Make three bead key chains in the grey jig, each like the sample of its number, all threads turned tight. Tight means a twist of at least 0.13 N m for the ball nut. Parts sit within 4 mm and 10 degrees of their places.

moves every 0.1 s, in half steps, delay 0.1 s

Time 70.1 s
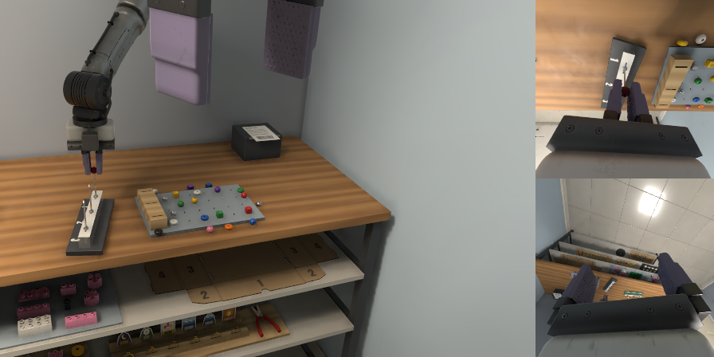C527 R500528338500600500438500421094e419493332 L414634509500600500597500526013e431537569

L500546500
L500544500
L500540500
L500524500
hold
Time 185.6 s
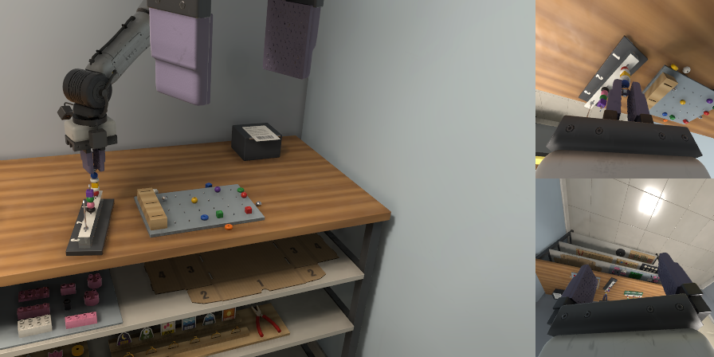C527 R500528338500600500438500421094e419493332 L414631510500600500577500564013e447538568

L500500498500586500500
L502500498500608500500
L500500500500608502500
L500500500500608502500e554514470
L500500500500608500500
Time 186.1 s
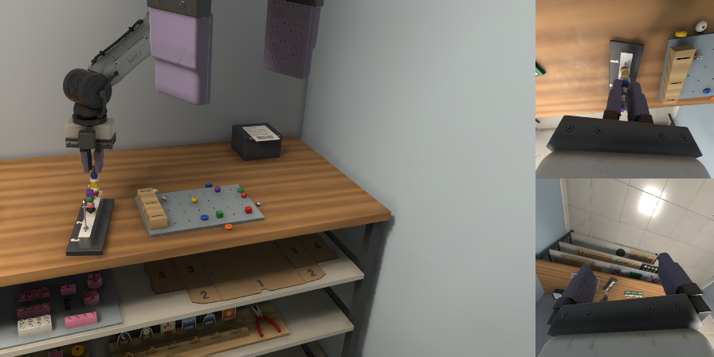C527 R500528338500600500438500421094e419493332 L414631510500600500600500492013e459541562

L500500500500608500500
L500500500500608500500
L500500500500608500500e543512463
L500500500500608500500
L500500500502608500500
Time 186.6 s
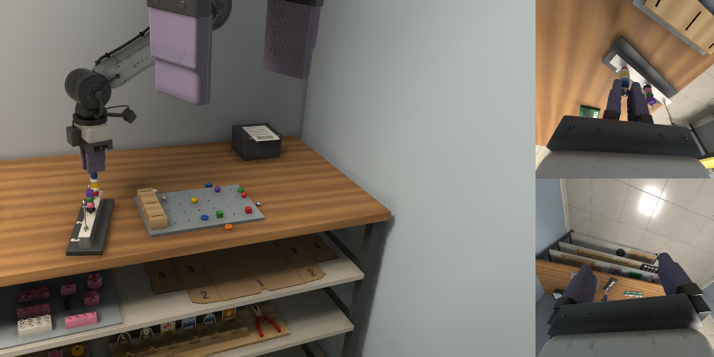C527 R500528338500600500438500421094e419493332 L414631510500600500550500413013e470544553

L500500500502608500500
L500500500500608500500e538514453
L500500500500608500500
L500500500500608500500
L500500500500608502500
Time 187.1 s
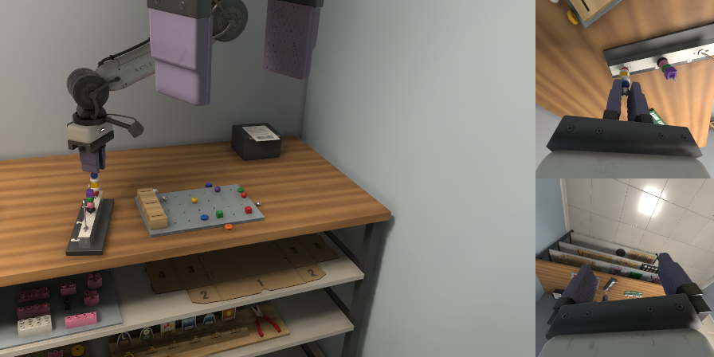C527 R500528338500600500438500421094e419493332 L414631510500600500457500410013e479547541

L500500500500608502500e526510452
L500500500500608500500e514506471
L500500500500608500500e501502492
L500500500500608500500e498500502
L500500500500608500500e498500502
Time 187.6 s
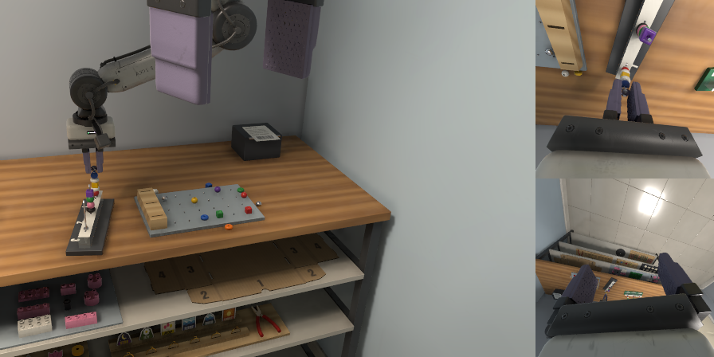C527 R500528338500600500438500421094e419493332 L414631510500600500401500484013e483549535

L500500500500608500500e501502492
L500500500500608500500e507504483
L500500498500608500500
L500500498500608500500
L502500498500602500500
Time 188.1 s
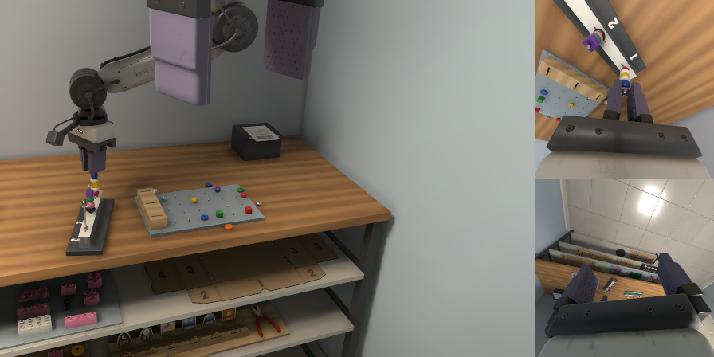C527 R500528338500600500438500421094e419493332 L414631510500600500431500572013e486550528

L502500500500566500500
hold
hold
hold
L500500500500500500510
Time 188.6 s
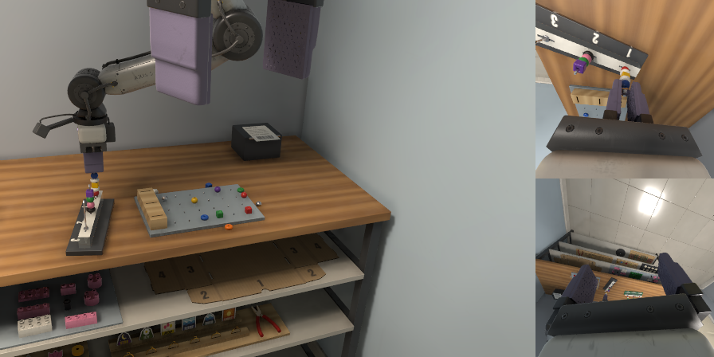C527 R500528338500600500438500421094e419493332 L414631509500600500463500593013e488551521

L500500500500500500508
hold
hold
hold
hold
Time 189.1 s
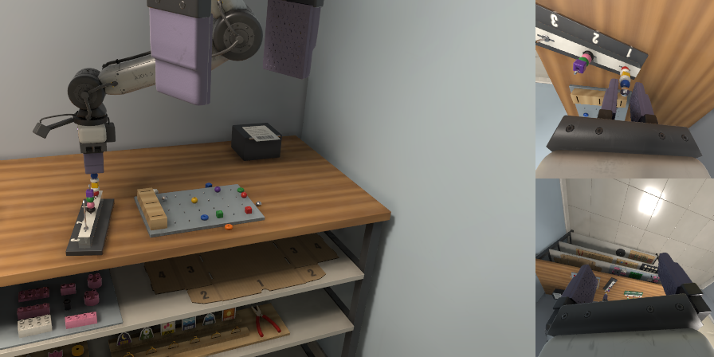C527 R500528338500600500438500421094e419493332 L414631509500600500463500593021e488551521

L500500500500478500500
L500500500500436500500
L498500502502402500500
L498500502502390500500
L500500500500390500500
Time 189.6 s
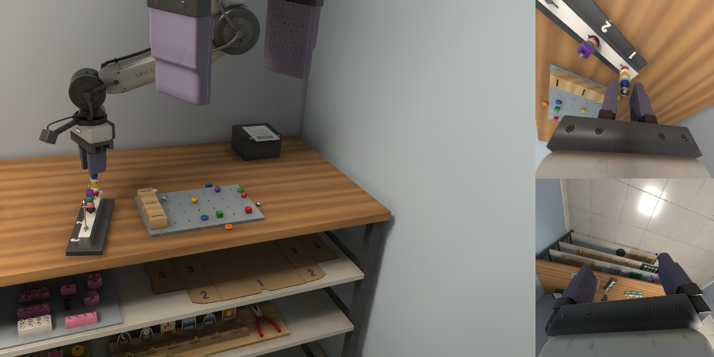C527 R500528338500600500438500421094e419493332 L414631510500600501418500557021e484549533

L500500500498392500500
L500500500498392500500
L500500500500390500500
L500500500500390500500
L500500500500390500500
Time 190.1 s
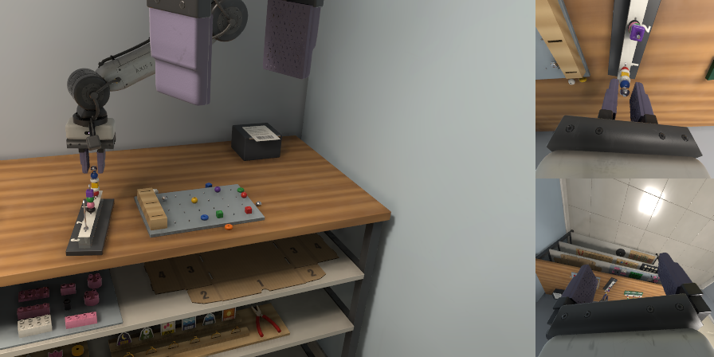C527 R500528338500600500438500421094e419493332 L414631509500600500407500463021e475546548

L498500500500390500500
L500500500500390500500
L500500500500390500500
L500500500498390500500
L498500500498390500500
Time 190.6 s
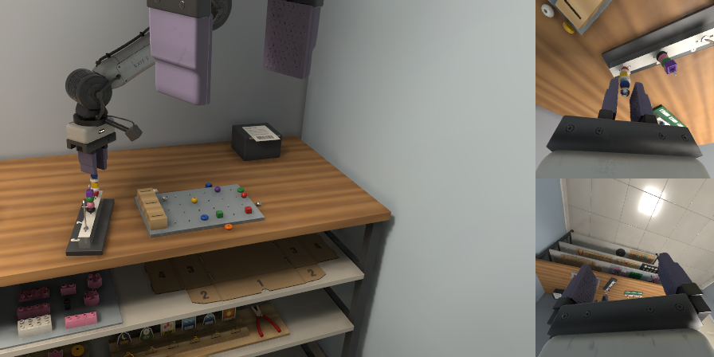C527 R500528338500600500438500421094e419493332 L414631509499600500470500405021e467543557

L500500500500392500500
L500500500500392500500
L500500500500390500500
L498500500500390500500
L500500498500390500500
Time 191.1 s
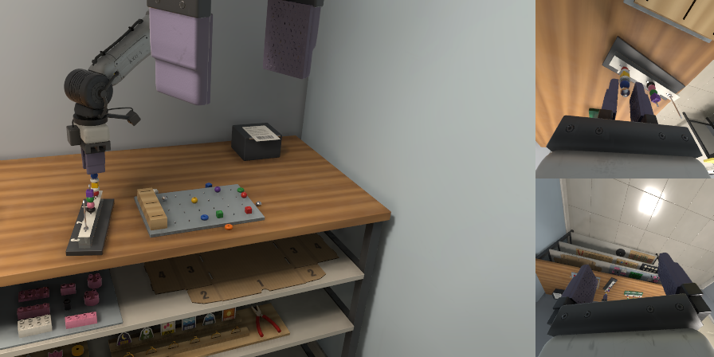C527 R500528338500600500438500421094e419493332 L414631510500600499569500428021e452539566

L500500498500390500500
L500500502500390500500
L498500500500390500500e439484517
L500500500500390500500
L500500498500390500500
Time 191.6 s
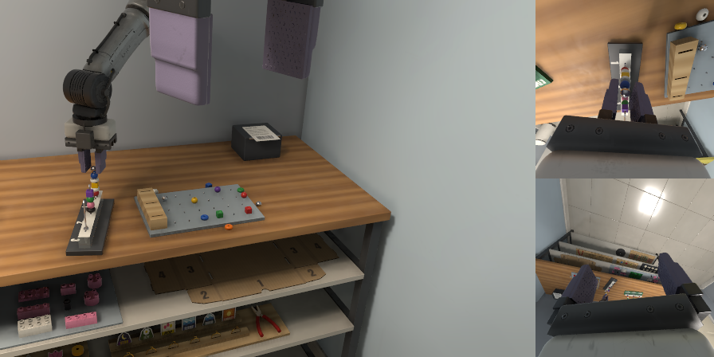C527 R500528338500600500438500421094e419493332 L414631509500600499598500518021e435535571

L498500500500392502500
L498500502500392500500
L502500500500390500500
L500498500500390500500
L500498498500392500500e402480478
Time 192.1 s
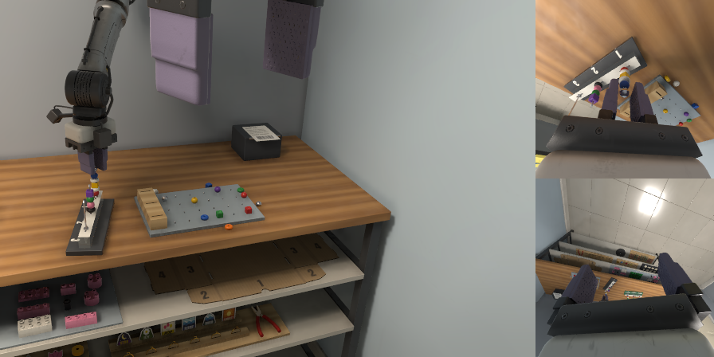C527 R500528338500600500438500421094e419493332 L414631510500600499539501592021e412530570

L500500500500392500500
L500500500500390500500
L498500500500414500500e421486460
L498500500500456498500
hold
